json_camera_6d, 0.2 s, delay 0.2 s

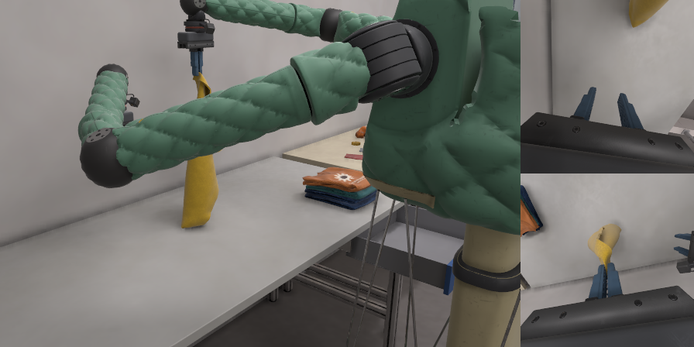R -198 -319 1541, 0 95 31, -64 24 -73, 4. L -417 -66 1447, -1 95 31, 77 20 -61, 40. Base. Camera 1473, 0 -95 -31
{"right": {"position": [-0.198, -0.319, 1.541], "rotation": [0.767, 0.201, -0.610, -0.642, 0.237, -0.729], "gripper": 0.004}, "left": {"position": [-0.417, -0.066, 1.447], "rotation": [0.640, -0.234, 0.732, 0.769, 0.202, -0.607], "gripper": 0.040}, "base": [0.000, 0.000, 0.000]}

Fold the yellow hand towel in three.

{"right": {"position": [-0.172, -0.277, 1.535], "rotation": [0.738, 0.209, -0.641, -0.675, 0.225, -0.703], "gripper": 0.004}, "left": {"position": [-0.417, -0.064, 1.455], "rotation": [0.640, -0.234, 0.732, 0.768, 0.202, -0.607], "gripper": 0.040}, "base": [0.000, 0.000, 0.000]}
